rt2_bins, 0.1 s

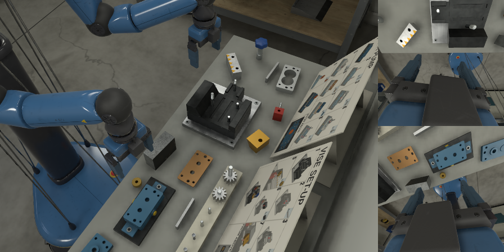R 527 64 184, 0 0 -100, 0 -100 0, 94. L 419 473 185, 0 0 -100, 0 -100 0, 94. Base. Camera 972 -143 973, -42 39 -82, 74 67 -6

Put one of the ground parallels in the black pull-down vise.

0 128 128 129 128 128 128 0 128 128 128 128 128 128 0 133 135 129
